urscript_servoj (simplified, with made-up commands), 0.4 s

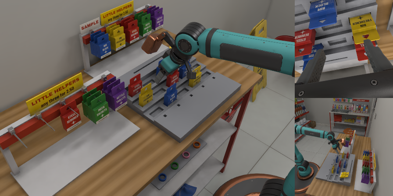R joints 11 -14 113 -5 56 11, 595 -117 166, 41 -15 -90, 34 94 0, 69. Camera 313 716 854, 28 -68 -68, -91 -40 2
servoj([0.1882, -0.2431, 1.9678, -0.0808, 0.9739, 0.1900])
rq_move(96)

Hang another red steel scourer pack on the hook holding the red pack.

servoj([0.3950, -0.2225, 2.0028, 0.0218, 0.9225, -0.0584])
